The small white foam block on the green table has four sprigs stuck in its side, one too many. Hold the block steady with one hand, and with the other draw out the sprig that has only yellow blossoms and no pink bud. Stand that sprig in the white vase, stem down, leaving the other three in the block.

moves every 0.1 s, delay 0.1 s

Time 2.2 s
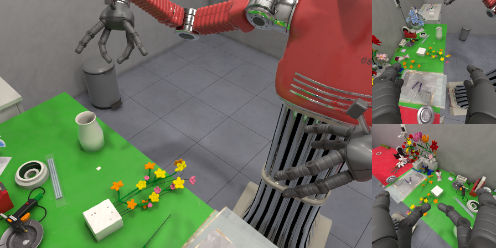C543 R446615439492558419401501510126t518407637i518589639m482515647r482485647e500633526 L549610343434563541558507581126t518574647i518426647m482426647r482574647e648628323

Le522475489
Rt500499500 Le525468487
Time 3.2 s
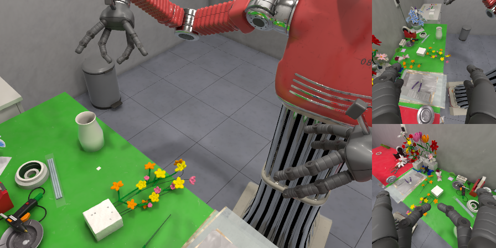C543 R446614438492558419401501510126t518407637i518589639m482515647r482485647e499633526 L549610343434563541558507581126t518574647i518426647m482426647r482574647e666597316

Le509468501
Re500500500 Le507470502
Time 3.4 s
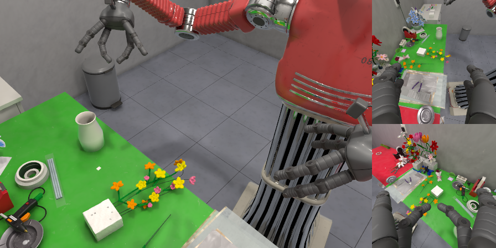C543 R446615439492558419401501510126t518407637i518589639m482515647r482485647e500633526 L549611343434563541558507581126t518574647i518426647m482426647r482574647e668590316

Le506470503
Le503473503
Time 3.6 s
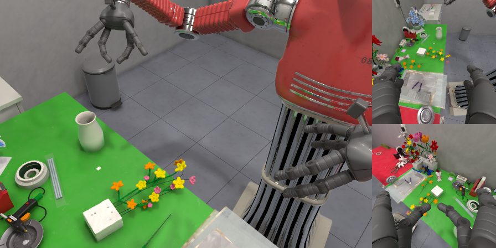C543 R446615439492558419401501510126t518407637i518589639m482515647r482485647e499633526 L549610343434563541558507581126t518574647i518426647m482426647r482574647e669584317

Le503473504
Le502471505
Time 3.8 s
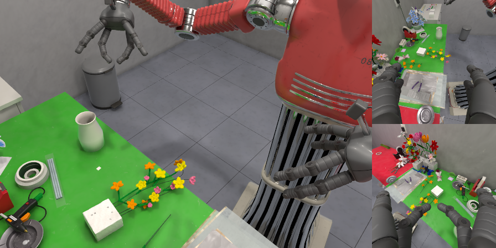C543 R446614438492558419401501510126t518407637i518589639m482515647r482485647e500632526 L549610343434563541558507581126t518574647i518426647m482426647r482574647e670578317

Le501472506
Le500471507
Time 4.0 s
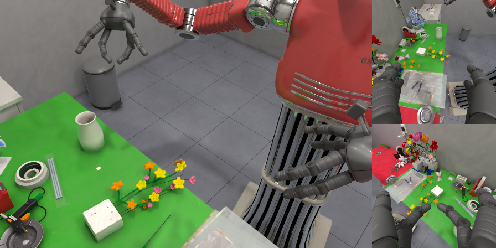C543 R446615439492558419401501510126t518407637i518589639m482515647r482485647e500633526 L549610343434563541558507581126t518574647i518426647m482426647r482574647e670572318

Le499474507
Le498474508
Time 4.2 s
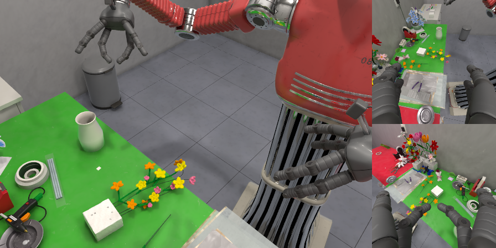C543 R446615439492558419401501510126t518407637i518589639m482515647r482485647e500633526 L549610343434563541558507581126t518574647i518426647m482426647r482574647e670567320

Le497475508
Le496477508
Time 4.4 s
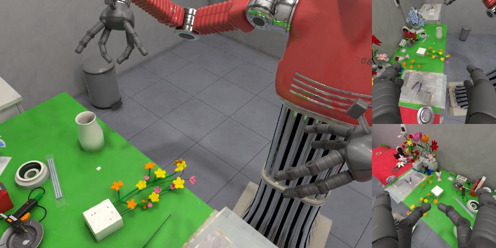C543 R446615439492558419401501510126t518407637i518589639m482515647r482485647e499633526 L549610343434563541558507581126t518574647i518426647m482426647r482574647e669562322

hold
L501499500
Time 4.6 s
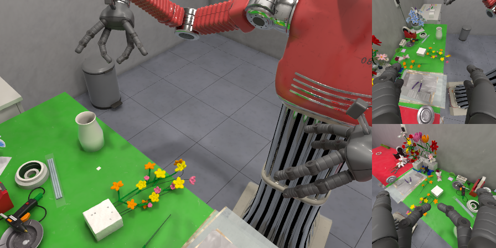C543 R446615439492558419401501510126t518407637i518589639m482515647r482485647e500633526 L549610343434563541558507581126t518574647i518426647m482426647r482574647e669558323

hold
hold
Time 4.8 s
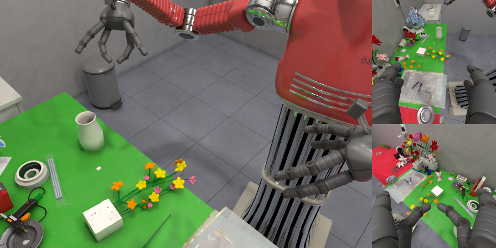C543 R446615438492558419401501510126t518407637i518589639m482515647r482485647e500633526 L549610342434563541558507581126t518574647i518426647m482426647r482574647e669559323

hold
hold
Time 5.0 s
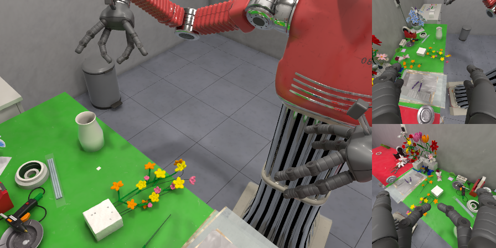C543 R446615439492558419401501510126t518407637i518589639m482515647r482485647e500633526 L549610343434563541558507581126t518574647i518426647m482426647r482574647e669559323

R501502500e500505498 L500502501e500506498
R501506500e499511496 L500506501e501517496
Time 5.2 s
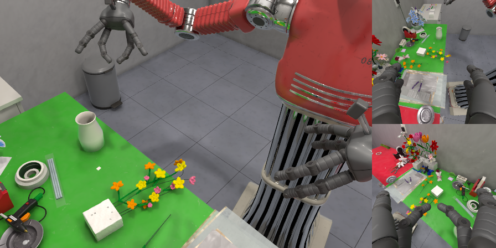C543 R446615439492558419401501510126t518407637i518589639m482515647r482485647e500633525 L549611343434563541558507581126t518574647i518426647m482426647r482574647e669559323

R500510500e499517495 L501511500e502527494
R500513500e498520494 L501513499e503532493
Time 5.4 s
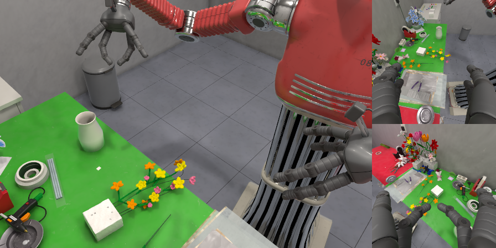C543 R446617438492558419401501510126t518407637i518589639m482515647r482485647e499637524 L549613343434563541558507581126t518574647i518426647m482426647r482574647e669565321

R500517500e499523495 L500517500e502535493
R500522501e500526495 L500522501e501538493
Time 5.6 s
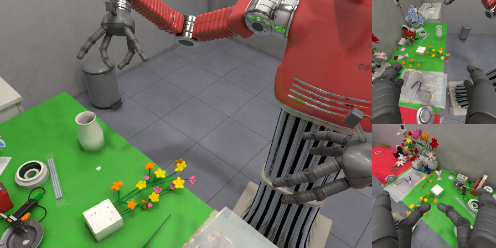C543 R446621438492558419401501510126t518407637i518589639m482515647r482485647e499641523 L549617342434563541558507581126t518574647i518426647m482426647r482574647e670571320

R500526501e501529495 L500526501e501540493
R500526500e501529495 L500525500e501539494
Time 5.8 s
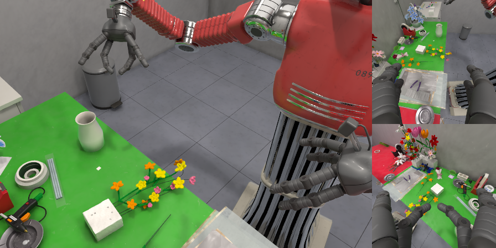C543 R446627439492558419401501510126t518407637i518589639m482515647r482485647e499647522 L549622343434563541558507581126t518574647i518426647m482426647r482574647e670580319

R501524500e500527496 L500524500e500536494
R500521500e499525497 L500521500e500533495
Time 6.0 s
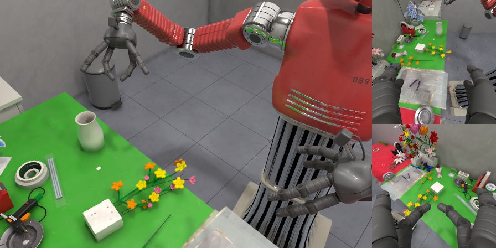C543 R446632438492558419401501510126t518407637i518589639m482515647r482485647e499653521 L549628342434563541558507581126t518574647i518426647m482426647r482574647e670587317

R500522501e499526496 L501522501e500534495
R500522500e499526496 L501522501e500534495
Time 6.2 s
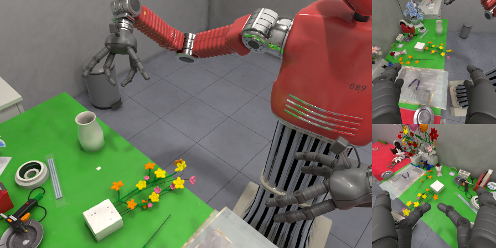C543 R446637438492558419401501510126t518407637i518589639m482515647r482485647e499658521 L549633343434563541558507581126t518574647i518426647m482426647r482574647e670594316

R501522500e500525496 L500522500501500500500e500532495
R501520501e499523497 L500521500e499530496
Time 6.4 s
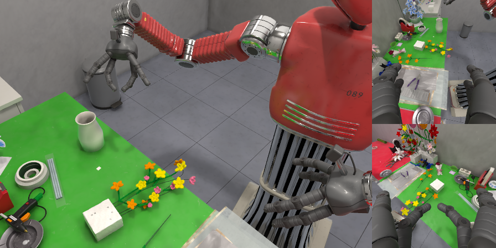C543 R446642438492558419401501510126t518407637i518589639m482515647r482485647e499664520 L549638342434563542558506581126t518574647i518426647m482426647r482574647e670601315

R500520501e499523497 L500521500e499531496
R500522500e499524497 L501522501e499532495
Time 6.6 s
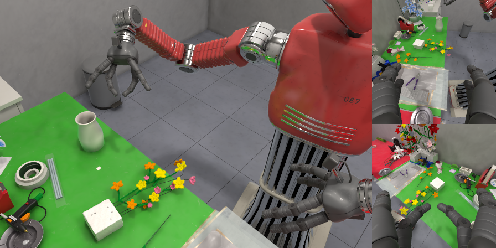C543 R446646438492558419401501510126t518407637i518589639m482515647r482485647e499669519 L549642342435563542558506581126t518574647i518426647m482426647r482574647e670607315

R500523500e500526496 L501523501e499533495
R501522500e499525496 L500522500e499532495
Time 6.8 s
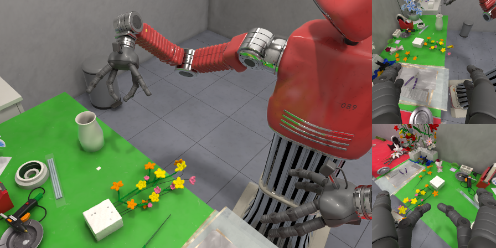C543 R446651438492558419401501510126t518407637i518589639m482515647r482485647e499674519 L549647342435563542558506581126t518574647i518426647m482426647r482574647e670614314

R500522500501500500500e499525496 L500522500e498532495
R500521501e499524496 L500521501e498530495
